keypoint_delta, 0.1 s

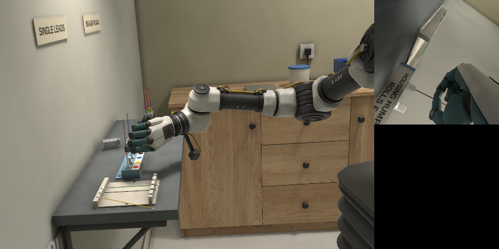R -186 332 987, -99 14 2, -2 -3 -100, 0, tips 17 40 106, 19 51 108, 7 44 69, -10 41 62, -22 40 56. Base. Camera 1267, -2 28 96, 100 7 0

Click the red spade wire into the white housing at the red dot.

R500498500t500504498i501497499m500500500r500500499l500500500 B500500500
